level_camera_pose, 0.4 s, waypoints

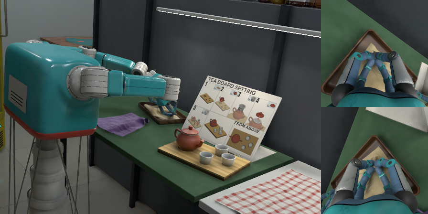R 112 583 1772, 56 79 24, -73 61 -31, 6, tips 0 -9 120, 8 0 120, 0 10 120, -8 0 119. L 46 586 1956, 55 80 23, 74 -60 31, 4, tips 0 10 121, 8 0 120, 0 -7 120, -8 0 119. Base. Camera 628, 3 30 95, 100 -9 0
R528646693556579524427561469006t500500500i500500500m500500500r500500500 L512646739555580523574440531004t500500500i500500500m500500500r500500500 B500500500

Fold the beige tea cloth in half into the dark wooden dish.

R529647693557579524427562470000t500509494i484500491m500484490r513500492 L513648740556579524573439531000t500488493i485500491m500515491r512500492
